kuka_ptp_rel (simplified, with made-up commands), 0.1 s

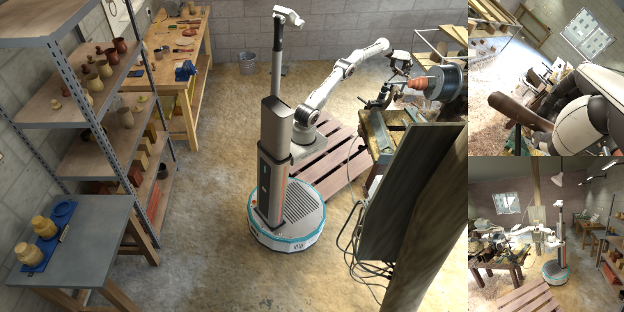R joints -9 55 41 -61 53 42, 968 26 271, 25 -21 -94, 86 -40 32, 26, tips 21 38 177, 30 86 178, 6 85 178, -18 81 172, -39 83 155. Torso joints 574. Base. Camera -965 -942 1387, 33 61 -72, 85 -53 -5

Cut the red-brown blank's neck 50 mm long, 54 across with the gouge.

GRIP(10.9)
